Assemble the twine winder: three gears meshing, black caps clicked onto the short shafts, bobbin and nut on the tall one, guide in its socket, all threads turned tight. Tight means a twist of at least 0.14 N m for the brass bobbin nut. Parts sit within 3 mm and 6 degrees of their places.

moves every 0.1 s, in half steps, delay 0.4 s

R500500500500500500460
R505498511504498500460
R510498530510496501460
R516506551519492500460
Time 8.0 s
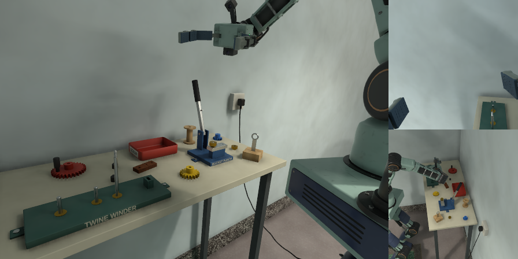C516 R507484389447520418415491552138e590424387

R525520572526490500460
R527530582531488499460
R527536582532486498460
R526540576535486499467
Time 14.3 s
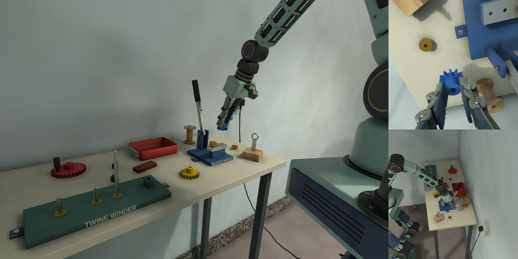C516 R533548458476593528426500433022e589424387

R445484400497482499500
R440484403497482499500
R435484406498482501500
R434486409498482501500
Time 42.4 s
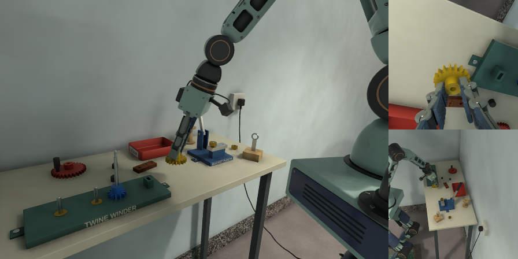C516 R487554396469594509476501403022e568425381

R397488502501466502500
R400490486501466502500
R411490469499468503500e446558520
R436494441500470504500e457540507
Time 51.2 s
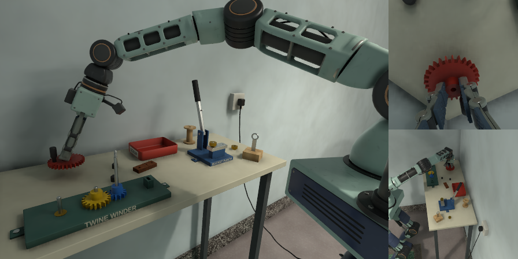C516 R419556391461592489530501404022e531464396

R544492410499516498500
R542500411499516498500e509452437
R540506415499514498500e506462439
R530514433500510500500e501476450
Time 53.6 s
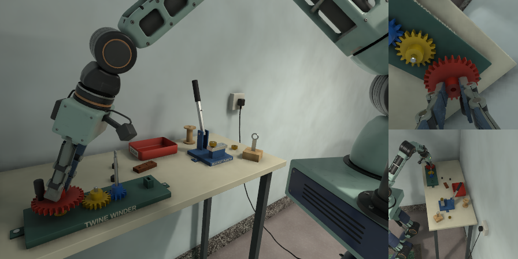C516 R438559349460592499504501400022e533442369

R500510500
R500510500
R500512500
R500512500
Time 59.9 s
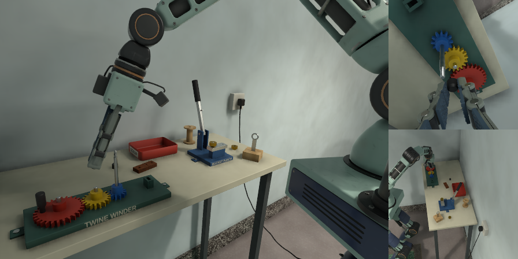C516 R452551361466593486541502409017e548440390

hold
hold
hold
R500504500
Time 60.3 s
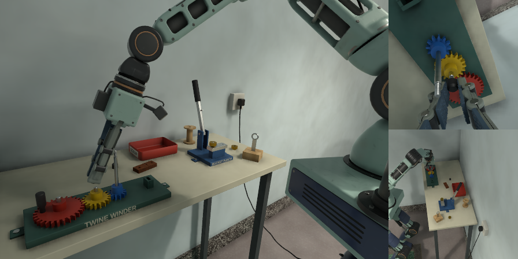C516 R452555360466593484545501411017e546443392

R500508500
R502510499
R502510499
R500510500
R501510502
R501510502
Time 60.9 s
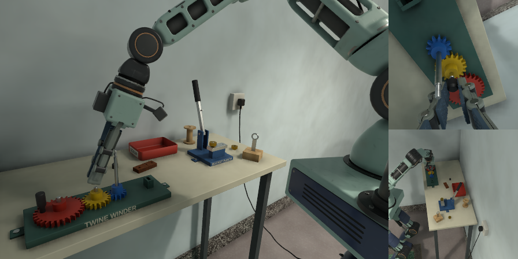C516 R452556360466593484545501411017e545443392

R500510500
R500510500
R500510500
R500506500
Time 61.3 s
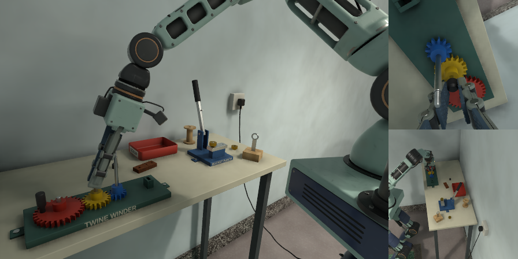C516 R452558360466593484545501411017e545444392

hold
hold
R501500502500498500511
hold
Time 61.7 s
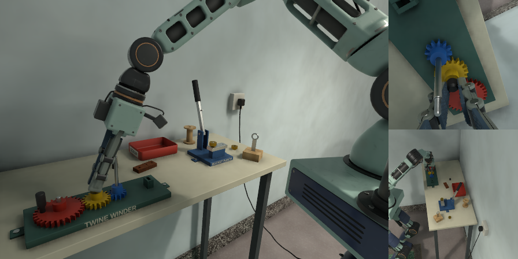C516 R452560360466593484545501411017e544445392

hold
hold
R499498498
R496488498
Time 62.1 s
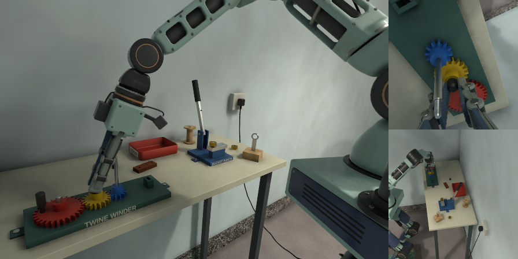C516 R452560360467593484546501411024e544445392

R496478498
R496478498
R493486497
hold
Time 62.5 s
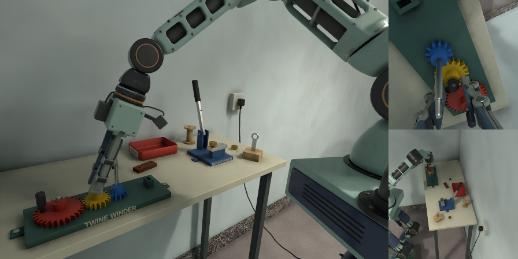C516 R452559360467593484546501411028e544445392

hold
hold
R500500500500500500472
hold
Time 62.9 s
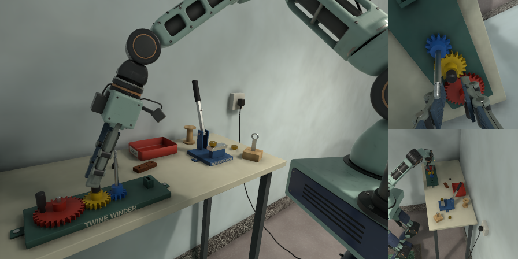C516 R450556360467593484546501411028e545444391

hold
hold
hold
hold
R500504500
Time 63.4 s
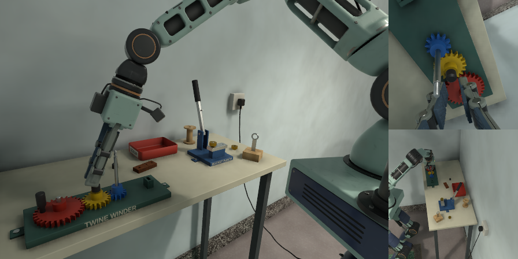C516 R450556360467593484546501411009e545444391

R500514500
R502524499
R500526500
R501530502
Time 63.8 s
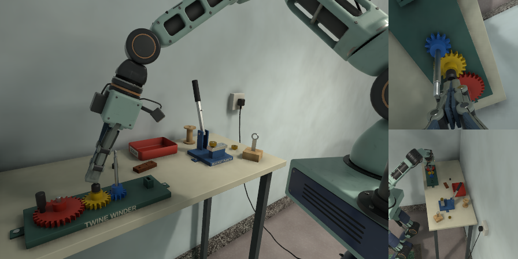C516 R450556360467593484546501411000e545444391

hold
hold
R501502502500502496500
R500472507500506496500e514488500
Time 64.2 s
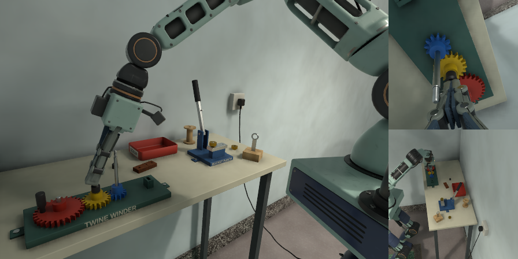C516 R450558359465592484546502411000e544445391

R496440531500518500500e530474495
R494426556501530502500e537464491
R490450580500536500500
R488482591500538500538
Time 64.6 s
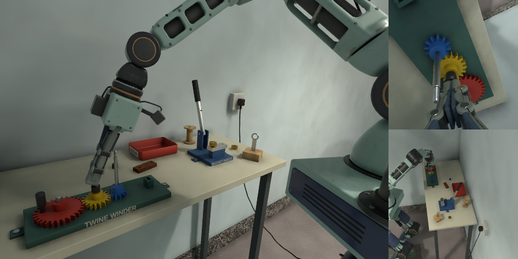C516 R450556360467593484544501410000e545444391

R488508596498540501500
R488522591498540501500
R490536588500538500500
R490544588503538501500
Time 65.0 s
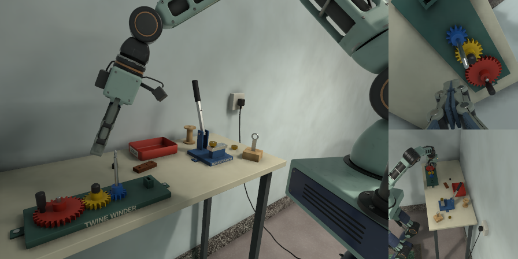C516 R449545376464593494520501402000e551439390

R489552583501538502500
R490556580501538502500
R494558564500532500500
R496552538500522500500
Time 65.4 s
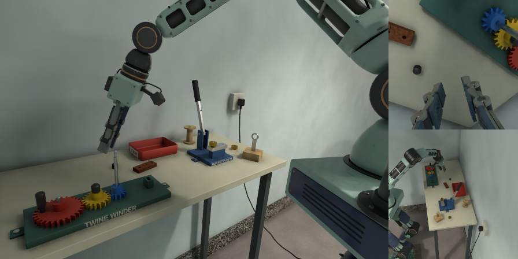C516 R447552395463593504491501400038e547441391

R498532516
R499510506503504501500
R500498500
hold
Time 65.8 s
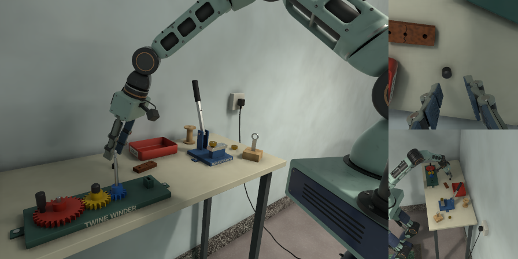C516 R445564409464593512468500405038e540447391

R500502500
R500514500
R500524500
R497528499
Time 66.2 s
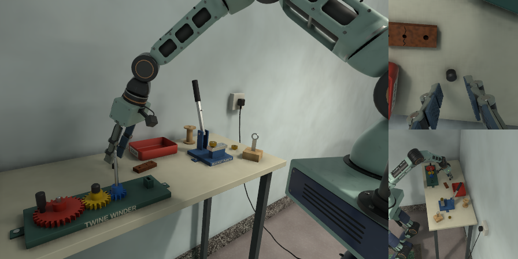C516 R445565409464592513467501406038e539448390

R499524498
R500514500
hold
hold
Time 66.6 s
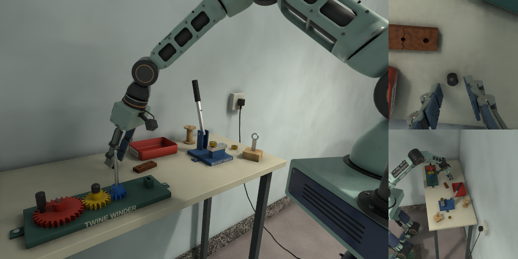C516 R445569409464592513467501406038e537450390

R500500500500500500472
hold
hold
hold
hold
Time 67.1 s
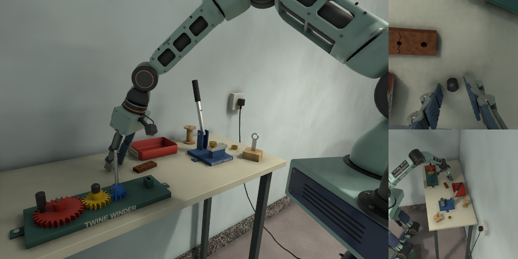C516 R445571409464592513467501406038e537450390

hold
hold
hold
R499474491500496500500
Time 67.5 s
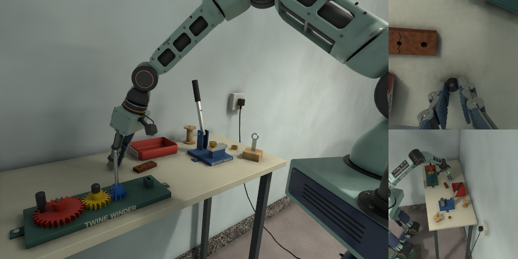C516 R445571409464592513467501406017e537450390

R499450479500492500500
R497436454500488500500e527470494
R492438429500484500500
R490444411500480500500
R491454401499476498500
R490468399499476498500
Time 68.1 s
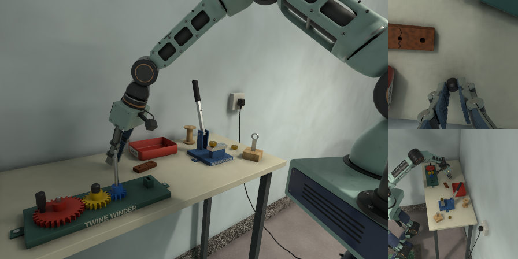C516 R445564406464592512470501404017e541446389

R488478396500478500500
R488486393500478500500
R490492392500476500500
R489502395498478501500
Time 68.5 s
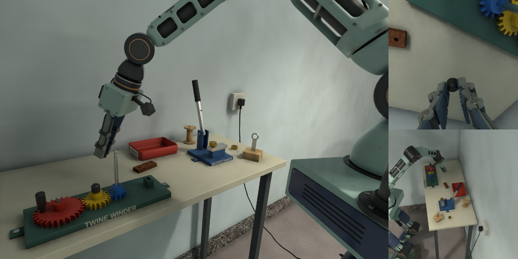C516 R443553387463592507486501401017e542441384

R490512399498482501500
R492522422499486498500
R495526448499490498500
R496516476498494501500
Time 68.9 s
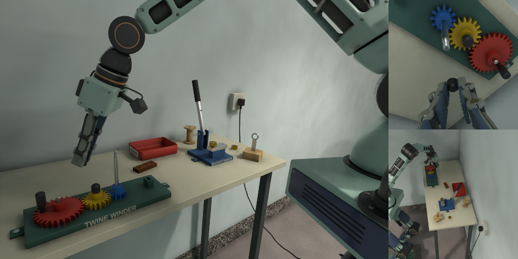C516 R440550364462592500503502400017e539440377

hold
hold
hold
R500502500
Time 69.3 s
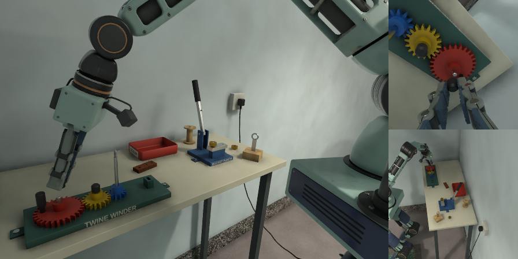C516 R438555349463593496512501401017e535442373

R501506502
R499508503
R498510501
R499510498
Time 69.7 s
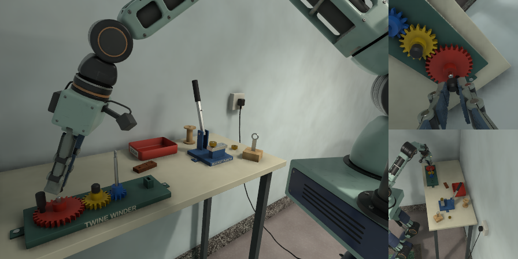C516 R438555349462592496512501401017e535442373

R500510500
R500510500
R500510500
R500510500
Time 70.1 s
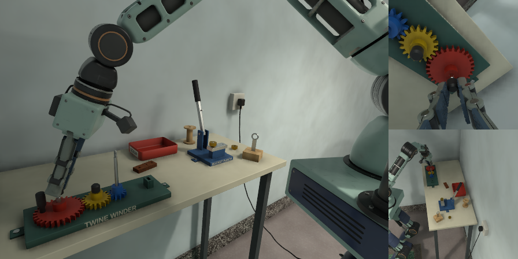C516 R438557349462592496512501401017e534443373

R501510502
R501510502
R500506500
R500502500502500499500
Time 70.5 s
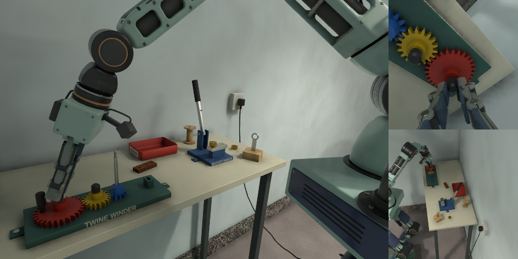C516 R438559349462592496512501401017e533444372

hold
hold
R500500500500500500511
hold
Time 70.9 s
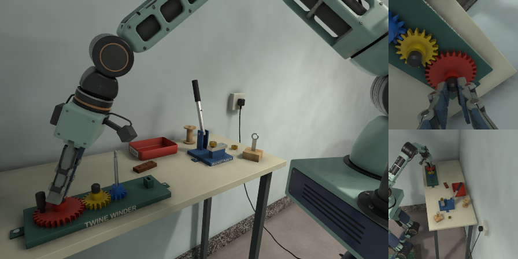C516 R438560349462592496513501401017e532444372

hold
hold
R500494500
R497482499
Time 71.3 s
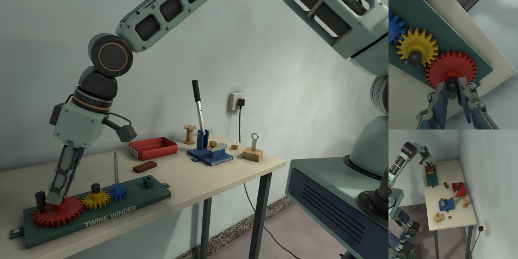C516 R438560349462593496512501401028e532444372

R494476499e507498510
R493482500e504500509
R494492502
hold
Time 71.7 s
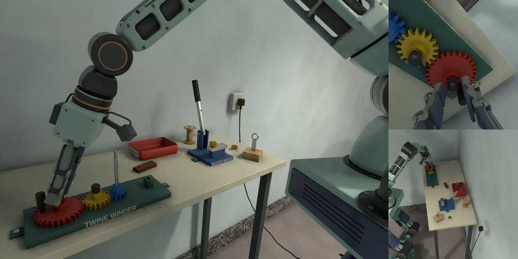C516 R438559349462593496512501401028e533444372

hold
R500500500500500500472
hold
hold
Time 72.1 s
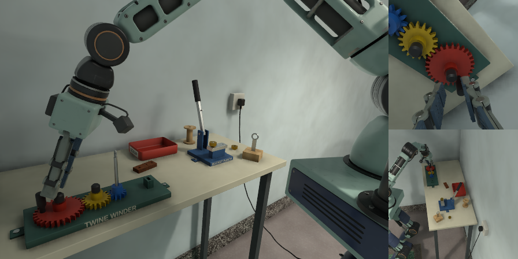C516 R437556349462593496512501401028e533444373

hold
hold
hold
R500502500
R500510500
